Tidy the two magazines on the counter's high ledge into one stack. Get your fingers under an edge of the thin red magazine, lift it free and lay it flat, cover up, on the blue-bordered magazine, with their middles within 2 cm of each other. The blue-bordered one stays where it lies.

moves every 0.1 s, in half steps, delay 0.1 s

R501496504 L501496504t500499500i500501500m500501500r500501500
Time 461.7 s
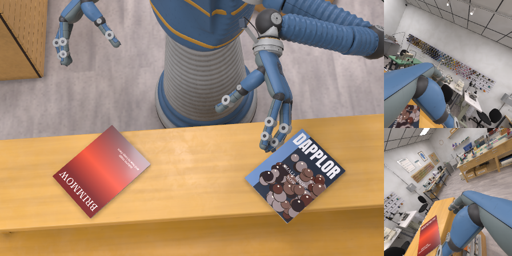C566 R396891493528545415404518477154t526483696i537667699m507668700r478668694e348815635 L520858410440542432433520572154t526517696i537333699m507332700r478331694e631891496

R496496505 L484502502502500499500t500491502i500509501m500509500r500509500
R492494506 L459514496503500498500t500488502i500513501m500512500r500512500
R481492512 L427528491506500498500t500485501i500514501m500512500r500512500
R471490515 L403540486508498497500t500489500i500512500m500512500r500512500
R461486518 L389544484509498495500t500491499i500511500m500512500r500512500
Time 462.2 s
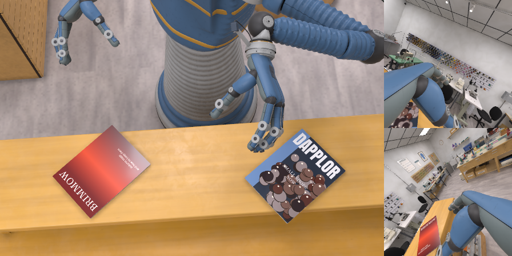C566 R393890495528545415404518478154t526483696i537667699m507668700r478668694e347815638 L507864407440545434433518572121t527499698i537353700m507350699r478349694e624888486

R456482521 L384546483511498494500t500489500i500511500m500512500r500512500
R451480525 L385546485511498494500t500499500i500501500m500501500r500507500
R450480526 L387548484511500494500t500490500i500505500m500502500r500506500
R450480526 L388548485509500495500t500497500i500503500m500504500
R450478523 L388548483509500495500m500505500e385488427
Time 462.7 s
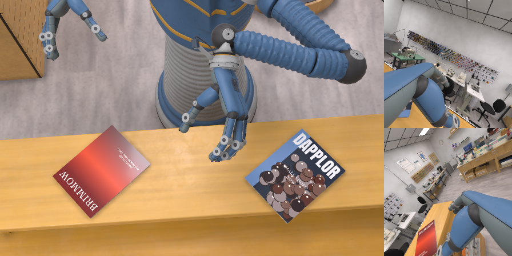C566 R383887499529545415404518477154t526483696i537667699m507668700r478668694e343818651 L484874403443552437433515573103t527488698i537362700m507358700r478361694e602881466

R454480523 L387550484509500495500i500500499m500501500e382494432
R457482520 L385550482509500495500t500489500i500506500m500502500e380498439
R465486517 L387550484509500495500t500501500i500501500m500501500e383500446
R475488514 L387550484508500497500t500493500i500504501m500504500e383502453
R487492510 L389550484508500497500t499505500i500497500m500501500e381504460
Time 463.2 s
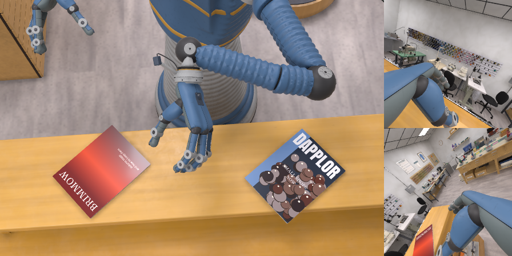C566 R373883502529545415404518477154t526483696i537667698m507668700r478668694e341821661 L456888398446560441433511573094t527484698i537366700m507362700r478361694e576880453

L389552484509500498500e383508466
L391556483510500497500e382512472
L391556483510500497500e389514477
R501496504 L392556485508500497500e388516483
L393560486508500497500e387516488
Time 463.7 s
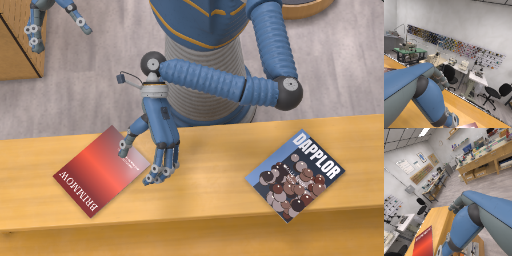C566 R373884502528545415404518478154t526483696i537667698m507668700r478668694e342821661 L431902393448566446432507573100t526488698i537362700m507362700r478361694e551882446

L396562487508500497500e391518493
L401564486510500497500e399522497
L412562487509500498500e407522501
L425558487506500498500e417524503
L441552492e435526504
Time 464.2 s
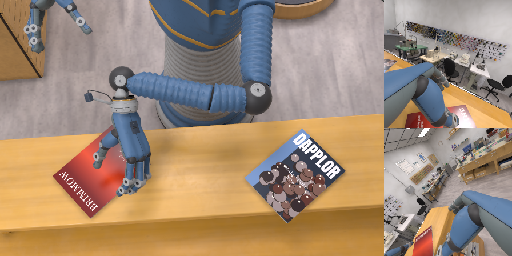C566 R373883502528545415404518478154t526483696i537667698m507668700r478668694e342820661 L412916390451572450432504573100t526488698i537362700m507362700r478361694e529885446

L455544494500502500500e448526505
L473528498
hold
L500498500
hold
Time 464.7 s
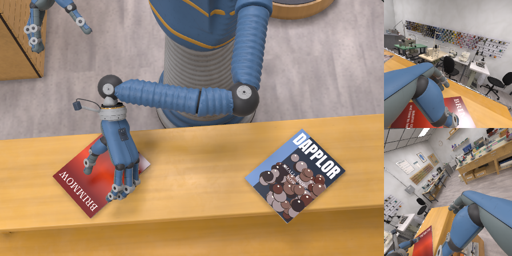C566 R373883502528545415404518478154t526483696i537667698m507668700r478668694e341820661 L406923389451572450432504573100t526488698i537362700m507362700r478361694e523888446

L501496502501500502500
hold
hold
hold
L501494504
R502494506 L502492506
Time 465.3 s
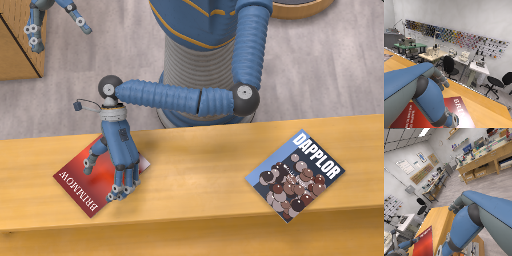C566 R373883502528545415404518478154t526483696i537667698m507668700r478668694e341820661 L405923389451572451432503573100t526488698i537362700m507362700r478361694e523888446

L504490505
R502494506 L504492505
hold
hold
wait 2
R502492503
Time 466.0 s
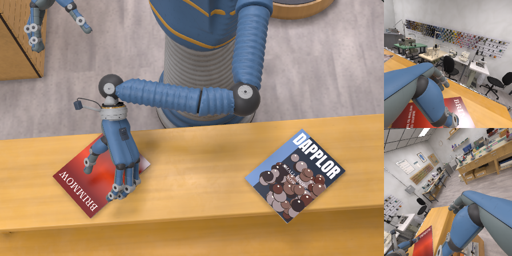C566 R373883503528545415404518478154t526483696i537667698m507668700r478668694e342820662 L406923389451572451432503573100t526488698i537362700m507362700r478361694e524888446

R502486503e493498490 L501498504e488498501
R502476503e493490490 Le488494501
R501470504e494478489 Le491488502
R501464504e495470491 Le491486502
R502460503e497464490 Le491482502
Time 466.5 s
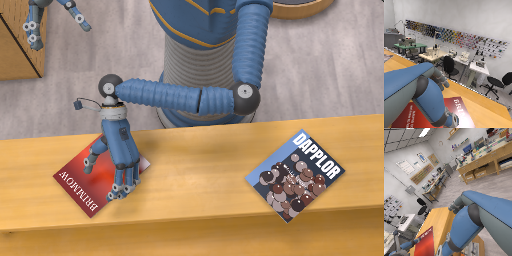C566 R373878503528545415404518478154t526483696i537667698m507668700r478668694e341816662 L406923389451572451432504573100t526488698i537362700m507362700r478361694e524886446

R501454502e496460488 Le491480502
R501450502e496456488 Le490478503
R501446502e494454489 Le490476503
R501446504e495454491 Le490474503
R501448504e497454490 Le490476503
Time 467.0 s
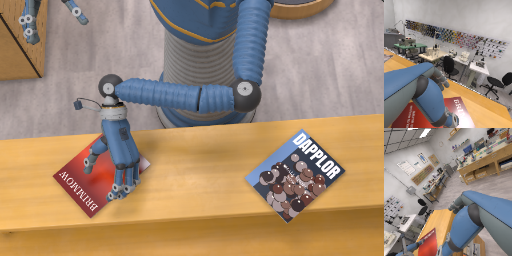C566 R373868503528545415404518478154t526483696i537667698m507668700r478668694e341806662 L406923389451572451432504573100t526488698i537362700m507362700r478361694e524880446

R501450504e497456490 Le490476503
R502454503e496458488 Le488478504
R502458503e496464488 Le488482504
R502464503e496470488 Le488484504
R502470503e495478491 L501494502e488488504
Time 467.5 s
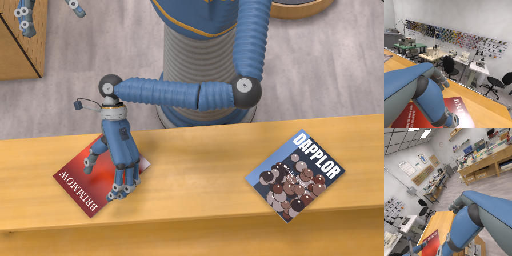C566 R373858503528545415404518478154t526483696i537667698m507668700r478668694e341796662 L406923389451572451432504573100t526488698i537362700m507362700r478361694e524875447

R501476504e495484491 Le488492501
R501484504
hold
hold
hold
L501494504
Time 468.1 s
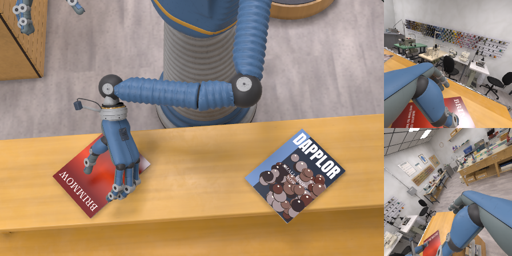C566 R373856503528545415404518478154t526483696i537667698m507668700r478668694e341794662 L406923389451572451432503573100t526488698i537362700m507362700r478361694e524873447

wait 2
L501508502
L500522500
L498534501
L498532504
L496524511
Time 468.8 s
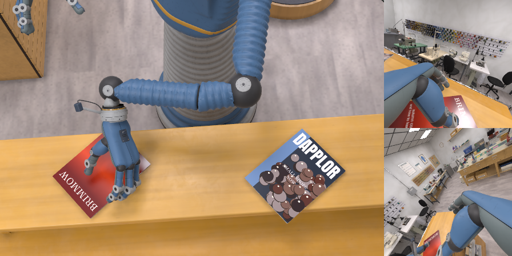C566 R373856503528545415404518478154t526483696i537667698m507668700r478668694e341794662 L405928389451572451432504573100t526488698i537362700m507362700r478361694e523875447

L491512517
L481502525
L473502534
L465500540500500500500
L460500546r499503500e444516513
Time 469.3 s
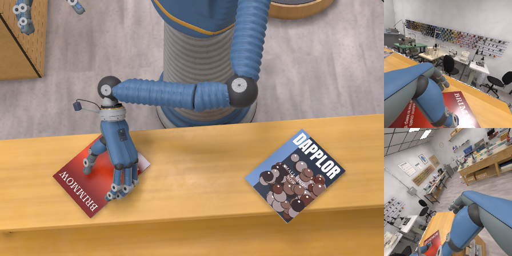C566 R373855503528545415404518478154t526483696i537667698m507668700r478668694e341793662 L401930394451572450432505573100t526488698i537362700m507362700r479359693e519876448

L457500549r499504500
L457500549
L457500549r499504501
L460500546r499505501
L463498544
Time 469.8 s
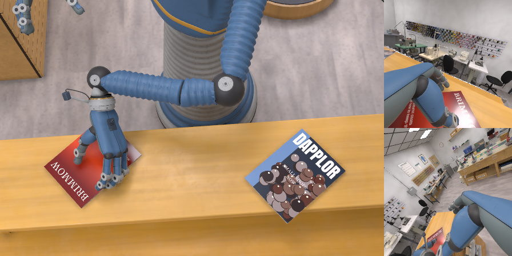C566 R373856503528545415404518478154t526483696i537667698m507668700r478668694e341793662 L393930402452572450432505573100t526488698i537362700m507362700r479359694e508877450

L471496535
L483486523r498505500
L497476512501502502500t500497500i500504500m500504500r499501500
L519462511496504501500t500489500i500512500m500512500r500498500e514492495
L541456517489508499500i500512500m500512500e534492489
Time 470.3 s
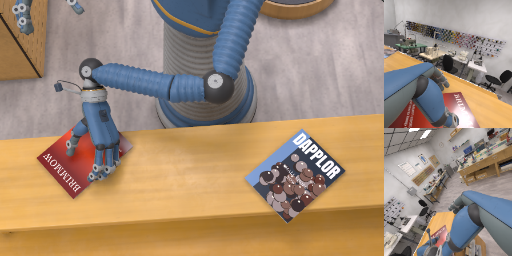C566 R373856503528545415404518478154t526483696i537667698m507668700r478668694e341793662 L388927408451572450432505573096t526487698i537365700m507364700r477364694e505876451

L564460534479514496500t500490500i500512500m500512500e558494483
R506496501 L579470547471520495500t500491500i500512500m500512500
L582482561465522494500t500491500i500512500m500512500
L577490567463522491500t500491500i500512500m500512500
L565498571461520489500t500491500i500505500m500505500e535508496
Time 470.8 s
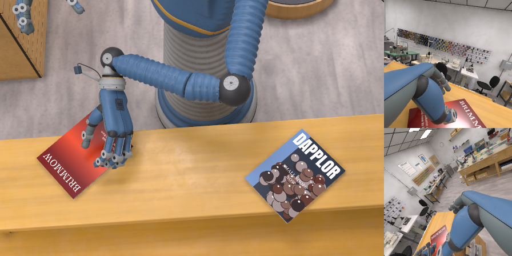C566 R373855503529544415404518477154t526483696i537667698m507668700r478668694e341794662 L402920417446563443443523579059t526470698i537386700m507385700r478361694e520873447

L554502570463516488500t500490500i500505500m500505500
L534506557473512491500t500499499m500502499
L519504538482506493500t501491498i500509499m500506499r501501500
L510504525489504496500t500501500i500501500m499500500r500507500
L509502521489504496500t501490499i500504499m500502500r500515500
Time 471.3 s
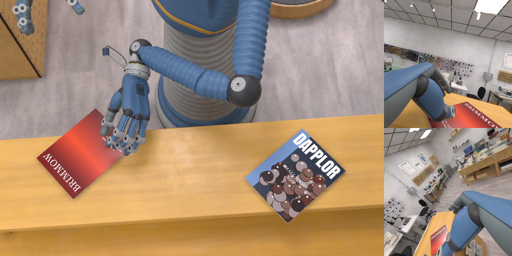C566 R373856503529545415404518477154t526483696i537667698m507668700r478668694e341794661 L411920429444552436455545577038t527459697i537396699m507394699r478363694e523875447

L509502521489504496500t499502501i500496501m500498501r500502500e494512502
L505502526492506496500t500498500i500500499m500501500r500505500e510554507
L507504525492504496500t499502500i500497500m500499500r500517500e531602514
L513506530484506495500i500498500r500517500e540622522
L522512541471508492500t500501500r500516499e540624529
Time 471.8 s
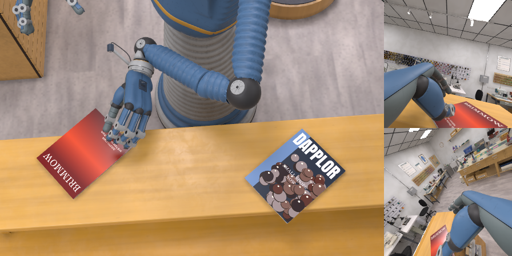C566 R373856503529545415404518477154t526483696i537667698m507668700r478668694e341794662 L413921434444550434460553575039t527458697i537393699m507393699r478384694e527888449

L521520557461512489500e532608531
L516528566457514487500e519590531
L507530565456514489500e508570527
L501532560457512487500e501558524
L496534554458510485500e502560526
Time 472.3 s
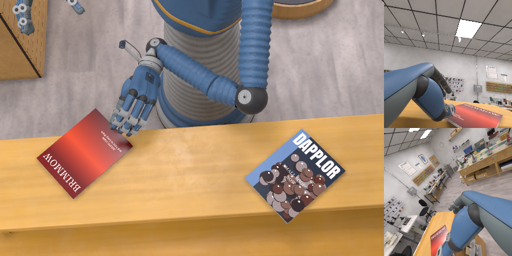C566 R373855503529545415404518477154t526483696i537667698m507668700r478668694e341794661 L416925445443537427471575560040t527458698i537392700m507392699r478391693e531906455

L492536549459510483500e510564530
L489538541458508482500e518566534
L487536535459508483500e522564536
L485534527460506481500e524560535
L482534519461506479500e526554533
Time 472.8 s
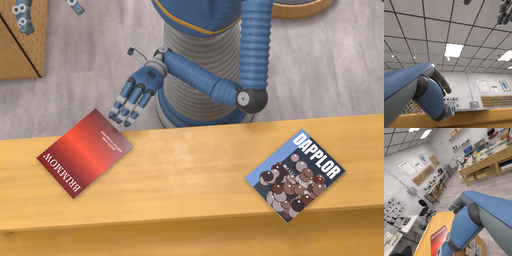C566 R373856503528545415404518477154t526483696i537667698m507668700r478668694e341794661 L413933454443519420488594531040t527458698i537392700m507392699r478391693e534921462

L479532509461504479500e523548530
L477530500461502482500e510532523
L473528488466500486500e490518513
L465522474474498492500e470508508
L462516464485498497500e464504505
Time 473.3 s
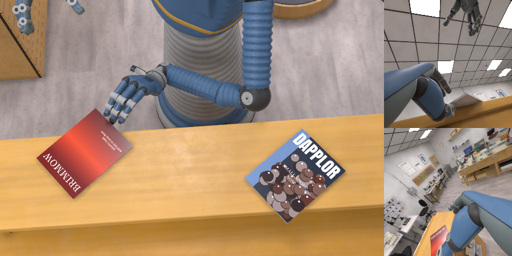C566 R373855503528545415404518478154t526483696i537667698m507668700r478668694e341794661 L408939454445504416500600505040t527458698i537392700m507392699r478391693e534928467

L464506462493498498500e467502503
L477500470499498498500
L489496486
hold
hold
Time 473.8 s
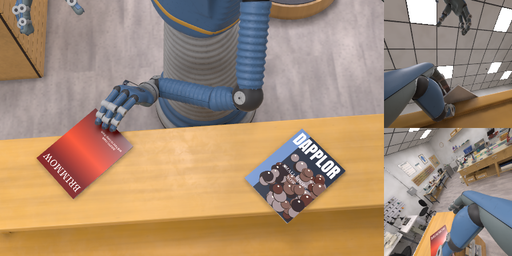C566 R373856503528545415404518478154t526483696i537667698m507668700r478668694e341794661 L401941447447499415500600499040t527458698i537392700m507392699r478391693e530928467

hold
hold
hold
hold
L503498500
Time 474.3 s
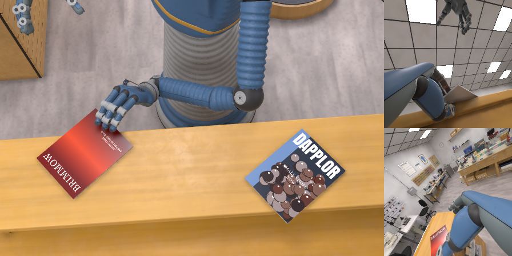C566 R373856503528545415404518478154t526483696i537667698m507668700r478668694e341794661 L402941447447500415500600500040t527458698i537392700m507392699r478391693e530928467

L503498500
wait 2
Lt500498500i500504500m500504500r500504500
Lt500497500r500505500
Li500505500m500504500
Lt500497500i500504500m500504500r500505500
Lt500497500i500504500m500504500r500505500
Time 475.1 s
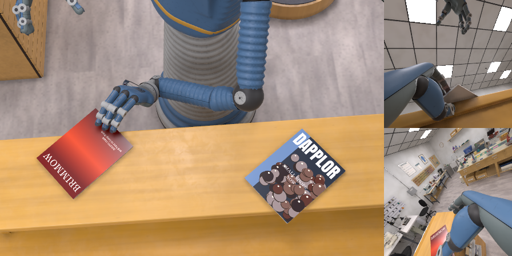C566 R373856503528545415404518478154t526483696i537667698m507668700r478668694e341794661 L402941447447500415500600500032t527456698i537398700m507397699r478397693e530928467

Lt500496500i500505500m500504500r500505500
Lt500496500i500505500m500505500r500505500
Lt499496500i500505500m500504500r500505500
Lt499496500i500505500m500505500r500505500
Lt500496500i500505500m500505500r500505500
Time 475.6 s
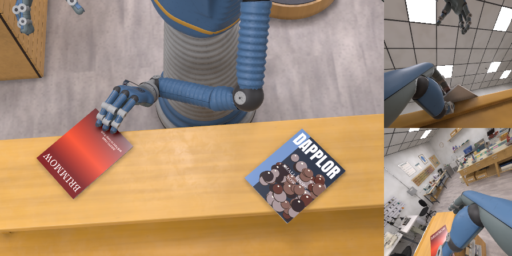C566 R373856503528545415404518478154t526483696i537667698m507668700r478668694e341794661 L402941447447500415500600500019t526450698i537405700m507404699r478405694e530928467

Lt500496500i500505500m500505500r500505500
Lt500496500i500505500m500505500r500505500
Lt500496500i500505500m500505500r500505500
Lt500496500i500505500m500505500r500505500
Lt500496500i500500499m500501500r501500500
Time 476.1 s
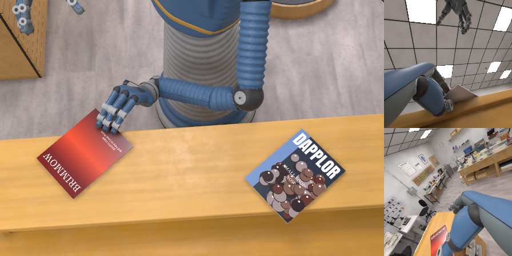C566 R373856503528545415404518478154t526483696i537667698m507668700r478668694e341794661 L402940447447500415500600500005t527443698i537412700m507412700r478413694e530928467

Lt500496500i500499499r500499500
L503498500t499500500i500503500m500501500r500501500
L501486502t501490497i500510498m500505498r500502499
L503472500498498504500t502480493i499516495m500508497r501504498
L504458502494498505500t503471489i499518493m501509496r501505498
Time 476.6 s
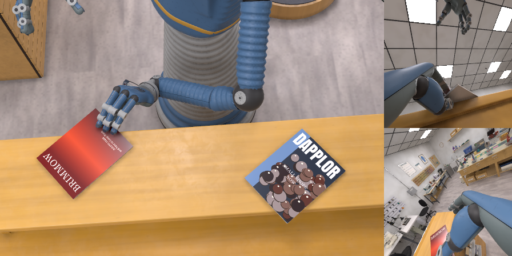C566 R373856503528545415404518478154t526483696i537667698m507668700r478668694e341794661 L402940447447500415501600500002t527441698i537414700m507413699r478413694e530927467

L507448502489500509500t503471489i499517493r500503499
L511442501481500512500t503471489i499518493m501509496
L517440499477500515500
L528440501473500518500i499519492r500503499e502498499
L538442501477500515500i500521492e525510506
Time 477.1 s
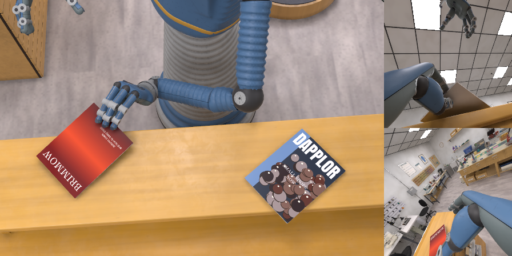C566 R373856503528545415404518478154t526483696i537667698m507668700r478668694e341794661 L404928447448486416493599488000t527439697i536413701m507414699r478414693e530924465

L549452505483500511500e539510505
L552460505489500509500
L539476505
hold
hold
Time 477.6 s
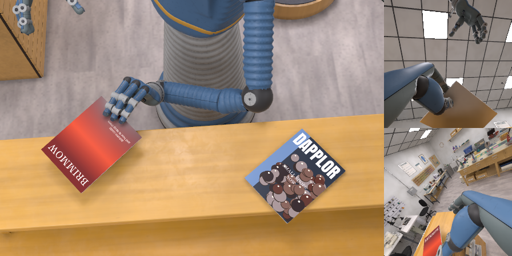C566 R373855503528544415404518477154t526483696i537667698m507668700r478668694e341794662 L413919447448476418487597479000t527439697i538413701m507414700r478415693e539924464

hold
L500496503
hold
hold
L504496505
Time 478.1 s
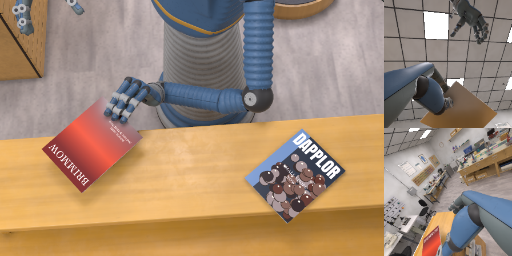C566 R373856503529545415404518477154t526483696i537667698m507668700r478668694e341794661 L413919447449475418486597479000t527439697i538413701m507414700r478415693e538924464

L504494505
L502496506496500501500
hold
L501496502
hold
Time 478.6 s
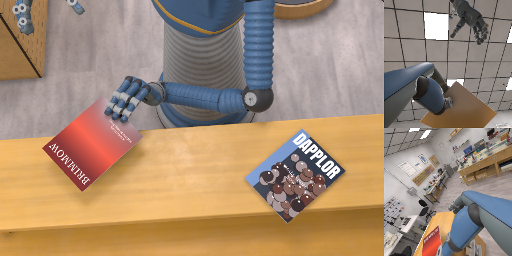C566 R373856503528545415404518478154t526483696i537667698m507668700r478668694e341794661 L413919448449474418486597478000t527439697i538413701m507414700r478415693e538924464

hold
L530492502
L561488501
L599484497
L619480494498502501500t502473490i498522491r501503499e601470493
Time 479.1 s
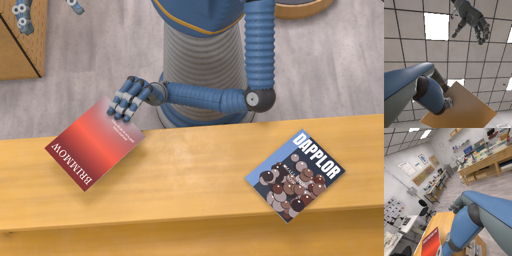C566 R373856503529544415404518477154t526483696i537667698m507668700r478668694e341794662 L422918448449475418487597478000t527439697i538413701m507414700r478415693e546921463

L629478491e620478506
L633478489e623474512
L633478486e614462511
L630478486e602450508
L628478482e595444508
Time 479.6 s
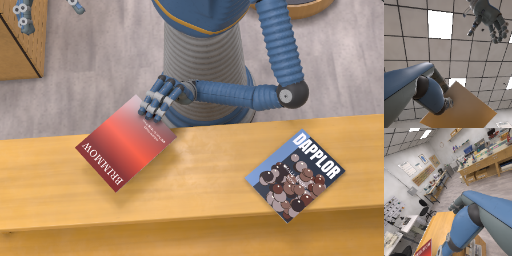C566 R374855503529544415404518477154t526483696i537667698m507668700r478668694e341794661 L448914445447476418487597480000t527439697i536413701m507415699r478415693e574912464

L629478481496500505500e593440512
L630476478
L630476478
L630476478
L629478477497498502500
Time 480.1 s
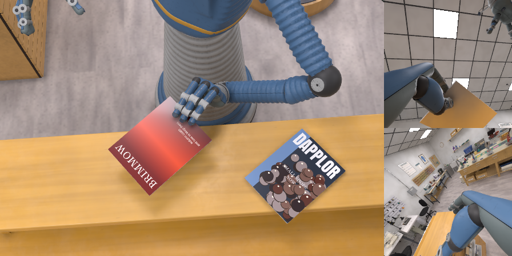C566 R373855503529545415404518477154t526483696i537667698m507668700r478668694e341794661 L480909439446476419486597480000t527439697i536413701m507415699r478415693e597895468

L629478474498498501500
L628478472500498500500
L629478471503498500500
L629478471503498500500
L629478471504498499500
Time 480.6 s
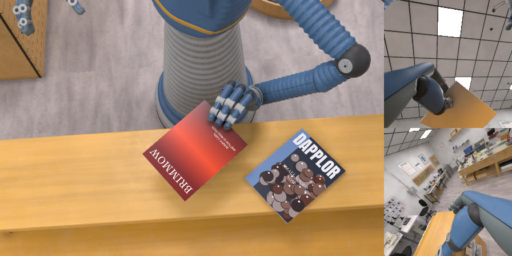C566 R373856502529545415404518477154t526483696i537667698m507668700r478668694e341794662 L505906434445478419488598482000t527439697i536413701m507415699r478415693e614875477

L629478471505498496500
L630478468508498494500
L630480468511496494500
L630480468511496494500e535416549
L630482468512496493500e529416548
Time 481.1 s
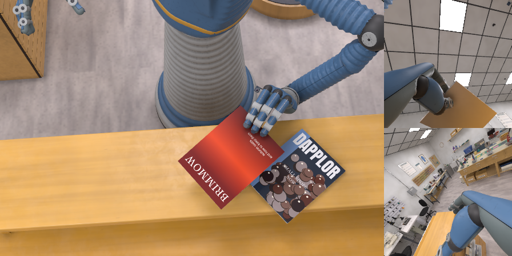C566 R373855503529545415404518477154t526483696i537667698m507668700r478668694e341794662 L534903426443487419493599490000t527439697i536413701m507415699r478415693e626854490

L627484465511498491500e526426550
L624486465511498491500e534444564
L615492469511498494500t501473490i499523490m500508496e536466566
L604494475509496495500e530478555
L588500480508494497500
